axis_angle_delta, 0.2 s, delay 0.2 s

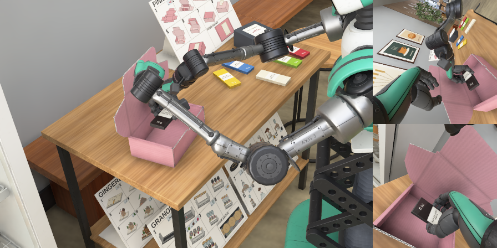R 626 82 110, 0 0 -100, 98 -20 0, 45, tips 16 18 124, 21 78 126, 4 78 125, -12 78 121, -27 74 109. L 640 190 272, 51 -34 -79, 15 94 -31, 23, tips 15 -28 124, 21 -65 125, 4 -65 125, -12 -67 122, -28 -68 109. Base. Camera 213 1254 1040, 22 -75 -62, -97 -24 -6

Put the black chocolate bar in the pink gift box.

right position: 0.2 -0.2 -7.2; rotation: 0.46 -0.53 0.71 0.1; gripper: 3.0; thumb: 0.2 1.5 -0.2; index: 0.0 -1.0 -0.1; middle: 0.0 -0.3 0.0; ring: 0.0 -0.1 0.1; little: 0.0 0.0 0.0
left position: 0.0 0.0 0.0; gripper: 2.2; thumb: 0.0 0.0 0.0; index: 0.0 0.0 0.0; middle: 0.0 0.0 0.0; ring: 0.0 0.0 0.0; little: 0.0 0.0 0.0
base: 0.0 0.0 0.0
